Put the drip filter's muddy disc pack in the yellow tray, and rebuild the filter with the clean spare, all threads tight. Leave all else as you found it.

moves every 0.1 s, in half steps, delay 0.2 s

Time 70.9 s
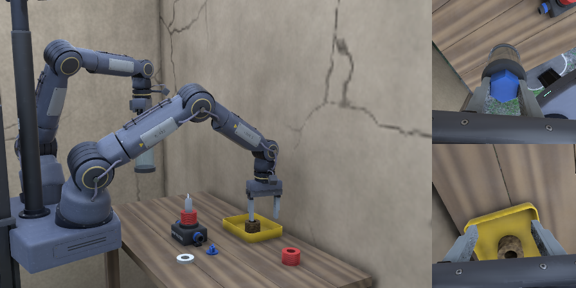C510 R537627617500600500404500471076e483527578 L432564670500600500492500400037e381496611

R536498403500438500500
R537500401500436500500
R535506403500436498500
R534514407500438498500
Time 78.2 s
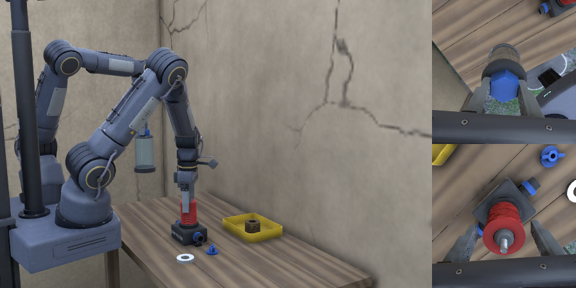C510 R475618621500600500486500401076e465503568 L432564670500600500492500400037e381496611

R498464500
R498432498
R499418494
R498428482
R497452449
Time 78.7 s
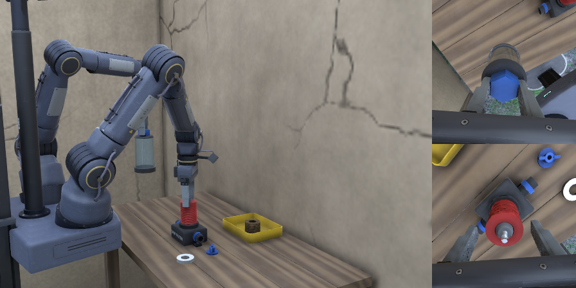C510 R475612621500600500486500401076e462500564 L432564670500600500492500400037e381496611

R497476415
R498496391
R498508385
R498530391
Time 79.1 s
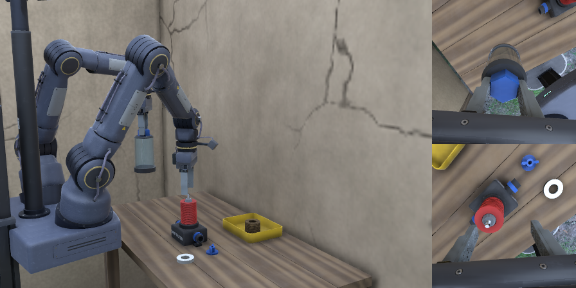C510 R475601611500600500486500401076e453495553 L432564670500600500492500400037e381496611

R498554405
R498580421
R498596441
R498606462
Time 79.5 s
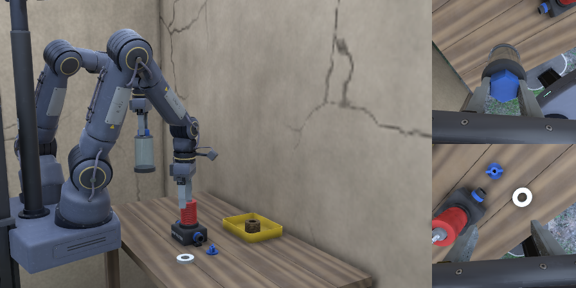C510 R475607589500600500486500401076e445492543 L431564670500600500492500400037e381496611

R497606475
R495596487
R494576495
R498540500
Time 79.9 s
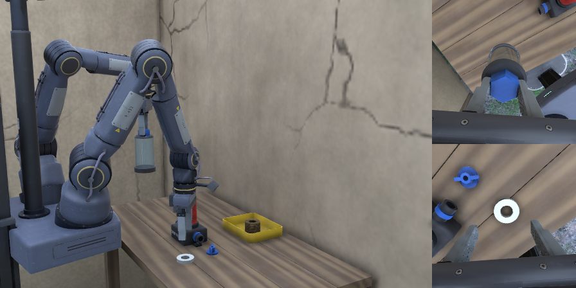C510 R475629580499600500486500401076e460500549 L432564670500600500492500400037e381496611

hold
hold
R498498500
R498502500
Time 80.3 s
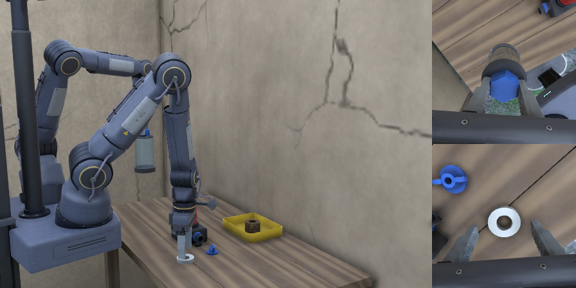C510 R475639579500600500486500401076e469506557 L432564670500600500492500400037e381496611

R498522500
R498540500e526526555
R498532500e521522550
hold
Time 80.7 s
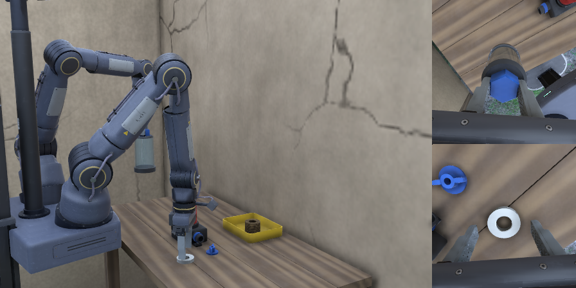C510 R475641579500600500486500401076e470507559 L432564670500600500492500400037e381496611

hold
R498498498500500500467
R498500500
hold
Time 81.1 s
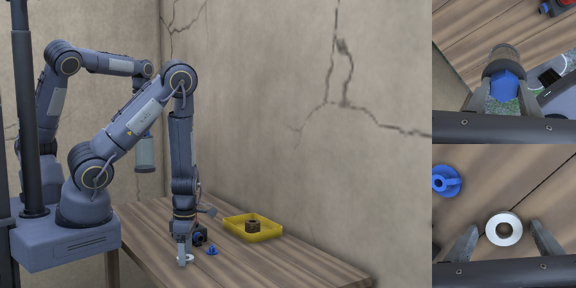C510 R475645579500600500486500401076e472510565 L432564670500600500492500400037e381495611

hold
hold
hold
hold
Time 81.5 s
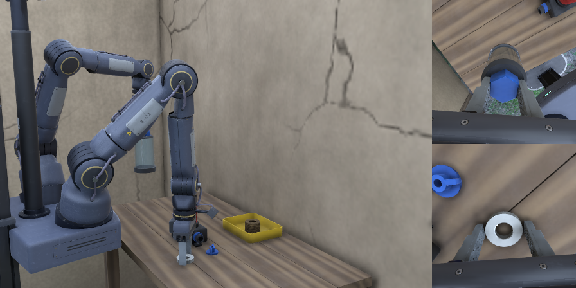C510 R475645579500600500486500401051e473510565 L432564670500600500492500400037e381495611

hold
R498466502500500500490
R498430502
R497402506
R497394514500500500500
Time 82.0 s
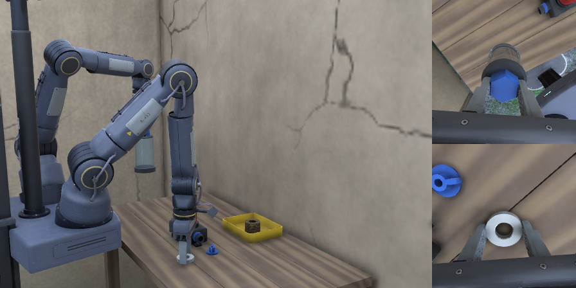C510 R475645579499600500486500401050e471508562 L432564670500600500492500400037e381495611

R497388528
R498390540
R496404556
R498414572
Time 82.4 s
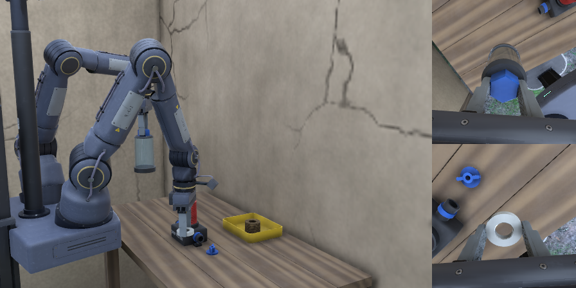C510 R475622582500600500486500401050e454497546 L432564670500600500492500400037e381495611

R498430590
R497450600
R496470610
R496488608
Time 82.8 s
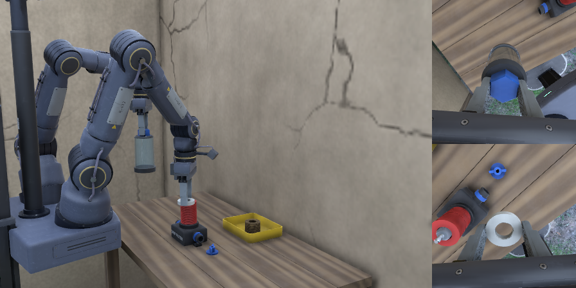C510 R475604596500600500486500401050e447493545 L432564670500600500492500400037e381495611

R497508584
R498522556
R499518528
R497506510
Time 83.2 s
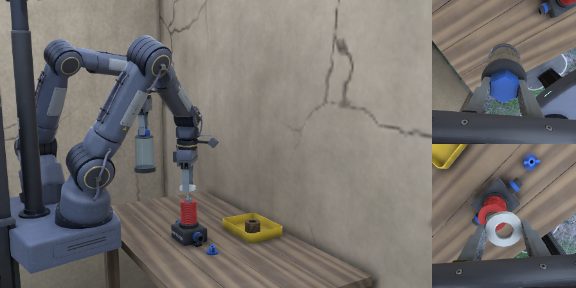C510 R475601617499600499486499401050e456496557 L432564670500600500492500400037e381495611

hold
hold
hold
hold
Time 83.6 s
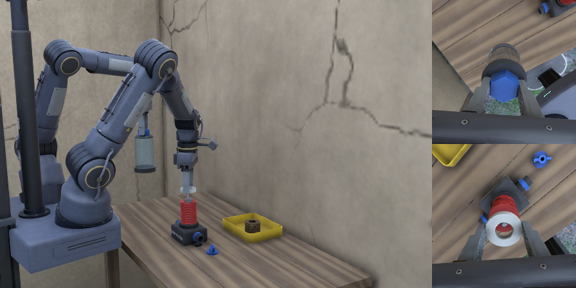C510 R475603621500600500486500401050e459498560 L431564670500600500492500400037e381495611

R500500498
hold
hold
hold
R498516500
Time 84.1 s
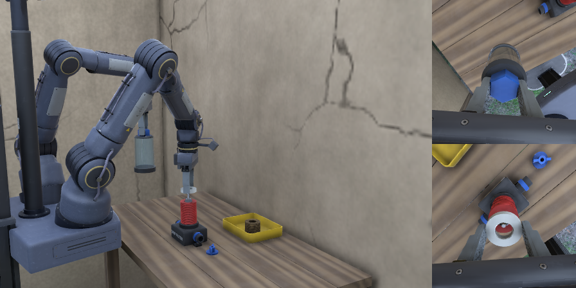C510 R475604621500600500486500401050e459498560 L432564670500600500492500400037e381495611

R496534500
R496542500
R498536500500500500526
R498522500
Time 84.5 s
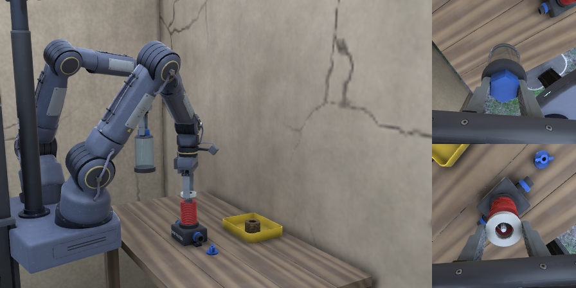C510 R475608620500600500486500401050e460499562 L432564670500600500492500400037e381495611

hold
hold
hold
hold
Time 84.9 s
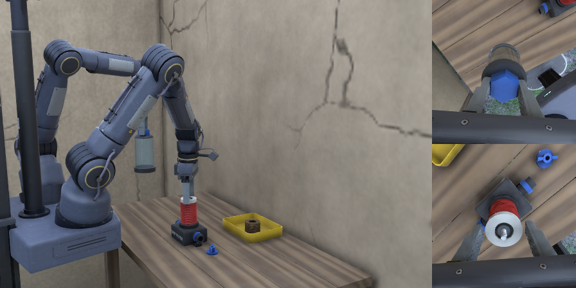C510 R475612621499600500486500401067e463501564 L432564670500600500492500400037e381495611

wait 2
R498472500
R500448498
R510444483
R522460466
